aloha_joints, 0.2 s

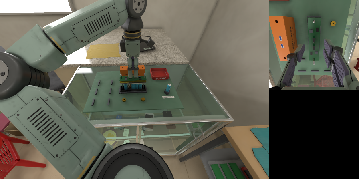R joints -59 115 65 106 59 105 33, 632 -13 150, 0 0 -100, -100 0 0, 47. Torso joints 571. Base. Head -3 47. Camera 236 -4 433, 69 -3 -73, -5 -100 0
[-1.027, 2.000, 1.129, 1.850, 1.021, 1.830, 0.576, 0.40, 0.571, 0.000, 0.000, 0.000, -0.045, 0.813]

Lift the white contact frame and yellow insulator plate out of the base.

[-1.027, 1.994, 1.136, 1.857, 1.025, 1.825, 0.574, 0.40, 0.571, 0.000, 0.000, 0.000, -0.046, 0.811]
